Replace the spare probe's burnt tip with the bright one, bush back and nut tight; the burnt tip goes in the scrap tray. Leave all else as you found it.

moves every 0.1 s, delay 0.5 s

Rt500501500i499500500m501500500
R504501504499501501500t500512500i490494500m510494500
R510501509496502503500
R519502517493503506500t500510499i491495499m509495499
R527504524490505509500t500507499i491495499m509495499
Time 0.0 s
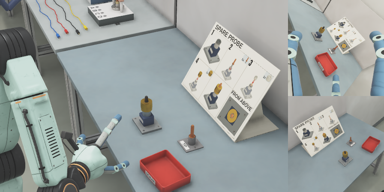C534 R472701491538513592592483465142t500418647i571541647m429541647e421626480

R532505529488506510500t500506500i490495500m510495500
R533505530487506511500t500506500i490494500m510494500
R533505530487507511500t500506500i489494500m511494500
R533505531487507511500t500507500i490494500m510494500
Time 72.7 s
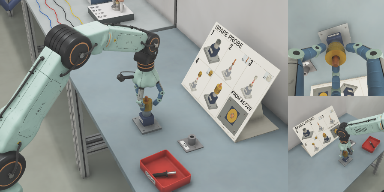C534 R498741592500600500529500596047t500468647i527516647m472516646e445650530

R500500500500446500500
R500500500500445500500
R500500500500446499500
R500500500500446499500
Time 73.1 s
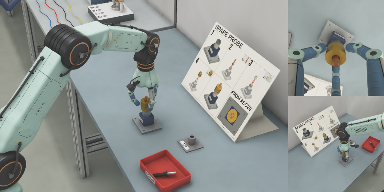C534 R498741592500600500449500586047t500468647i527516647m472516646e445650530

R500500500500445500500
R500500500500450500500
R500500500501469500500
hold
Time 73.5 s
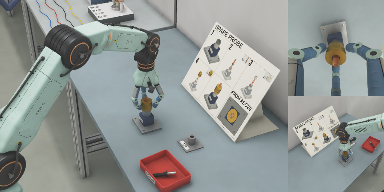C534 R498742592500600500402500520047t500468647i527516647m472516646e446650530

R500500500500499500500
hold
Rt500505500i496497500m504498500
R500500500500501500500
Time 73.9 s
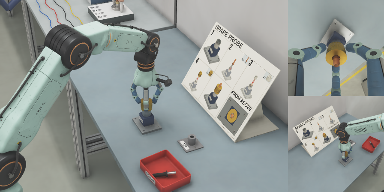C534 R498742592500600500418500443047t500468647i527516647m472516646e446650530

R500500500500502500500t500505500i495497500
R500500500500503500500t500505500i495497500m504498501
R500500500500507500500t500499500i499500500
R500500500500524500500t500499500i500500499m504498500
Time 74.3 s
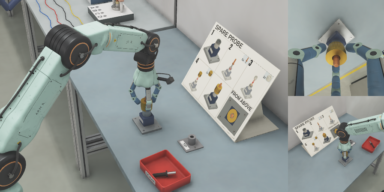C534 R498742592500600500424500436047t500468647i527516647m472516646e445650530

R500501500500542500500t500511496i485492493m512493494
R500501500500550500500t500522491i473485486m523486486
R500500500500552500500t500530485i464480476m533480476
R500500501500551501500
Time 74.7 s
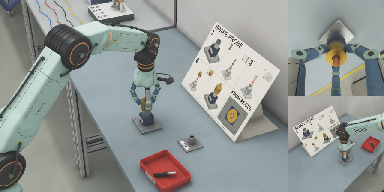C534 R498742592500600500422500438039t500473647i524514647m476514646e445650530

R500500501500551501500m532480477
R500500500500551500500t500528485
R499500500500551500500
R499500500500551501500
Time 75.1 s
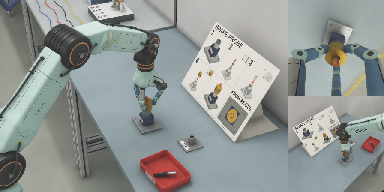C534 R498742592500600500401500487035t500474646i523513646m479513646e445650530

R500500501500551501500
R500500501500551500500
R499500500500551500500
R499500500500551500500
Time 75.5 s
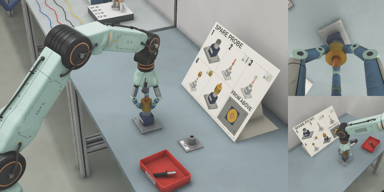C534 R498742592501600500421501561034t500475646i522513646m479513646e445650530

R500500501500552500500
R500500501501551500500
R500500501501551500500
R500500501500550501500
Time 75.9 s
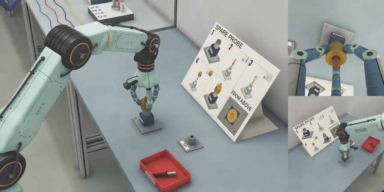C534 R498742592500600500487500599034t500475646i522513646m479513646e446650530

R499500501500551501500
R499500501500551500500
R500500501500551500500
R500500501500551500500m532481478
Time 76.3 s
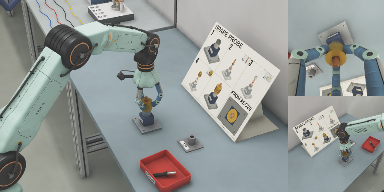C534 R498742592501600500561500580034t500475646i521513646m479513646e446650530

R500500501500552500500
R500500501500550500500
R500500501500551500500
R500500501500551500500
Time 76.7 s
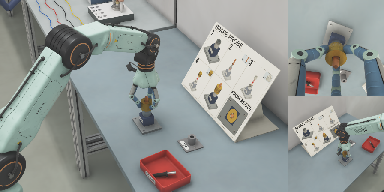C534 R498742592500600500599500514034t500475646i521513646m479513646e446650530

R500500500500551500500
R500500500500551500500
R500500501500551500500
R500500501500551500500
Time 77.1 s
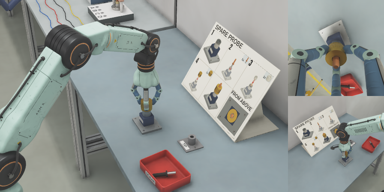C534 R498742592500600500581500441034t500475646i521513646m479513646e446650530

R499500500500547500500
R499500500500529500500
hold
hold
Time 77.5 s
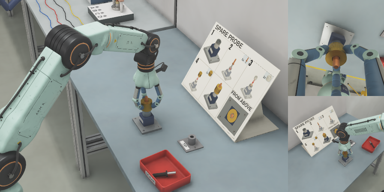C534 R498742592500600500515500401034t500475646i521513646m479513646e446650530

hold
R500499501500499500500t500515494i481489491m518489491
R500499501500498500500t500499500i499500500m501500500
R500499500500496500500t500498500i502501500m498501500
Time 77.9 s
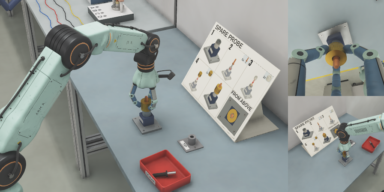C534 R498742592500600500453500412034t500475646i522513646m479513646e446650530

R500499500500492500500t500496500i503501500m497502500
R500500500501476500500t500497500i503501500m497502500
R500500500501458500500t500497500
R500500500500451500500t500499500
R500500500500450500500t500499500i501500500m499500500
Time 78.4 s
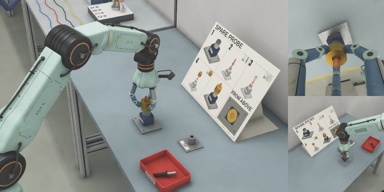C534 R498742592500600500453500412036t500475646i522514647m478514646e446650530

R500500500500449500500t500499500m498500500
R500500500500449499500i501500500
R500500500500448499500t500499500
R500500500500449500500
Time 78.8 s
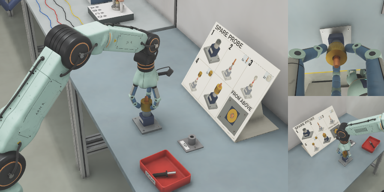C534 R498742592500600500488500401043t500470646i526515647m475516646e446650530

R500500500500449500500
R500500500500449500500
R500500500500449500500
R500500500500448500500
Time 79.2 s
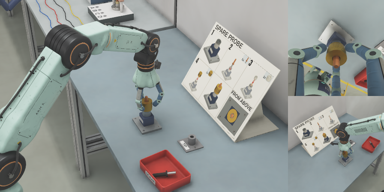C534 R498742592500600500561500421046t500469646i527515647m473516647e445650530

R500500500500448500500
R500500500500449500500
R500500500500449500500
R500500500500450500500
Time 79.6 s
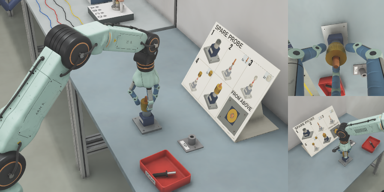C534 R498742592500600500599499486047t500469646i527515647m473516647e445650530

R500500500500449500500
R500500500500449500500
R500500500500449500500
R500500500500448499500
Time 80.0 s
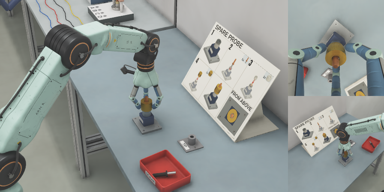C534 R498742592500600500579500561047t500469646i527515647m473516647e445650530

R500500500500449499500
R500500500500450500500
R500500500500449500500
R500500500500449500500
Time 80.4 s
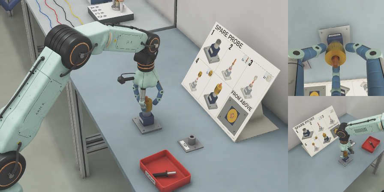C534 R498742592500600500515500599047t500469646i527515647m473516647e446650530

R500500500500449500500
R500500500500449500500
R500500500500450499500
R500500500501449499500
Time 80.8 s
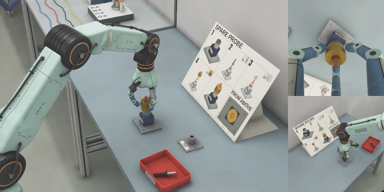C534 R498742592500600500441500581047t500469646i527515647m473516647e446650530

R500500500500449500500
R500500500500452500500
R500500500500470500500
R500500500500490500500
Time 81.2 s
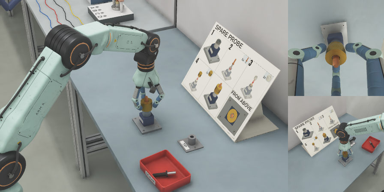C534 R498742592500600500401500516047t500469646i527515647m473516647e446650530

R500500500
hold
Rt500504500i495497500m504497500
R500500500500501500500
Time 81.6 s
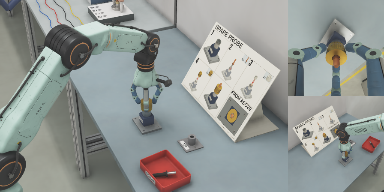C534 R498742592500600500418500443047t500469646i527515647m473516647e446650530

R500500500500502500500t500504500i495497500m504497500
R500500500500503500500t500504500i499500499m504498500
R500500500500508500500t500504500i500500499m504498500
R500500500500525500500t500504499i492496497m506497498
R500500500500542500500t500514494i479488490m518489491
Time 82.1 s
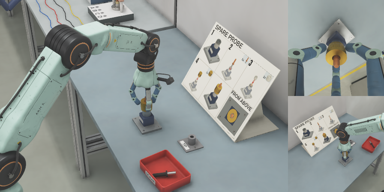C534 R498742592500600500423500436045t500469646i526515647m473516647e446650530

R500500500500549500500t500520491i471484485m525484485
R500500500500550500500t500522489i470483482m527483483
R500500500500552500500t500525487i468482479m530482480
R500500500500551501500t500527486i465481477m532481477
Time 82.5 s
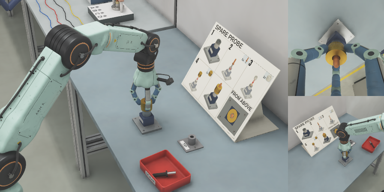C534 R498742592500600500419500441038t500473647i525514647m477514647e446650530

R500500500500551501500
R500500500500552500500
R500500500500551500500
R500500500500551500500
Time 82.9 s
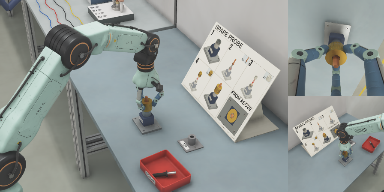C534 R498742592500600500400500507034t500474646i522512646m479512646e445650530

R500500500500551501500
R499500500500551501500
R499500500500551500500
R499500500500551500500
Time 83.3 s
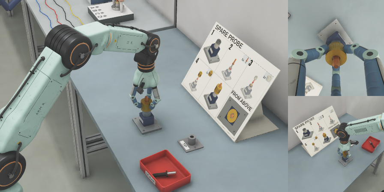C534 R498742592500600500434500575034t500475646i522513646m479512646e446650530

R499500500500552500500
R500500501500551500500
R500500501500552501500i467480477m533481477
R499500500500551501500
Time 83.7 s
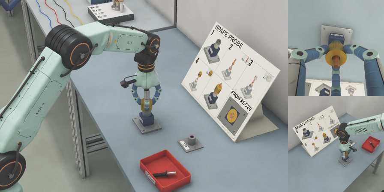C534 R498742592500600500506500600034t500475646i522513646m479512646e446650530

R499500500500550500500
R499500501500550500500
R499500501500551500500
R500500501500552500500
